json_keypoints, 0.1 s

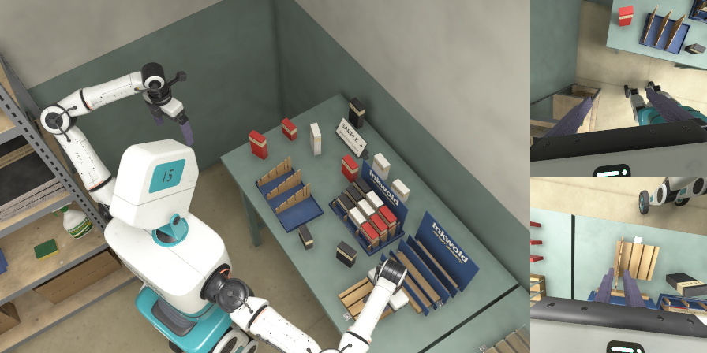R 357 -541 132, 0 0 -100, 34 94 0, 22. L 347 270 412, 0 0 -100, 0 -100 0, 128. Base. Camera -188 -675 1716, 37 39 -84, 62 -78 -8
{"right": {"points": [357.1, -540.7, 252.4, 349.3, -560.7, 132.5, 363.8, -521.0, 132.4]}, "left": {"points": [346.9, 269.7, 532.4, 347.0, 195.7, 412.4, 347.1, 343.7, 412.4]}, "base": [0.0, 0.0, 0.000]}

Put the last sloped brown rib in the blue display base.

{"right": {"points": [356.8, -540.6, 228.2, 350.4, -560.8, 108.2, 364.9, -521.1, 108.2]}, "left": {"points": [347.0, 269.7, 532.4, 347.0, 195.6, 412.4, 347.2, 343.6, 412.4]}}
